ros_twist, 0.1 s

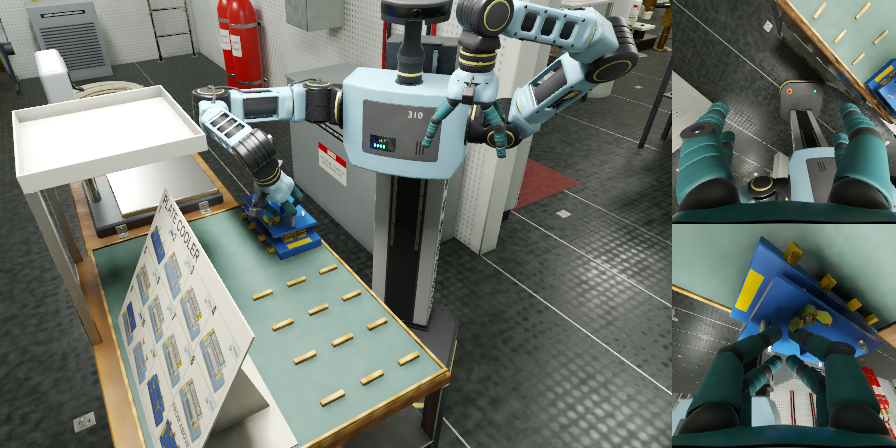R 359 -207 108, -46 3 -89, -9 -100 1, 5, tips 19 -9 131, 19 12 132, -19 10 132, -19 -10 131. L 372 176 341, 0 0 -100, 0 -100 0, 112, tips 19 66 131, 19 -66 131, -19 -66 131, -19 66 131. Base. Camera 1203 236 710, -77 -29 -56, -34 94 -2

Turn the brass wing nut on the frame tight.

right_twist: {linear: {x: 0.070, y: -0.048, z: -0.001}, angular: {x: 0.00, y: 0.00, z: 0.00}}
right_gripper: {position: 0.003}
right_thumb: {thumb_x: 0.000, thumb_y: 0.000, thumb_z: 0.000}
right_index: {index_x: 0.000, index_y: 0.000, index_z: 0.000}
right_middle: {middle_x: 0.000, middle_y: 0.000, middle_z: 0.000}
right_ring: {ring_x: 0.000, ring_y: 0.000, ring_z: 0.000}
left_twist: {linear: {x: -0.003, y: -0.003, z: 0.001}, angular: {x: 0.00, y: 0.00, z: 0.00}}
left_gripper: {position: 0.112}
left_thumb: {thumb_x: 0.000, thumb_y: 0.000, thumb_z: 0.000}
left_index: {index_x: 0.000, index_y: 0.000, index_z: 0.000}
left_middle: {middle_x: 0.000, middle_y: 0.000, middle_z: 0.000}
left_ring: {ring_x: 0.000, ring_y: 0.000, ring_z: 0.000}
cmd_vel: {linear: {x: 0.000, y: 0.000}, angular: {z: 0.00}}
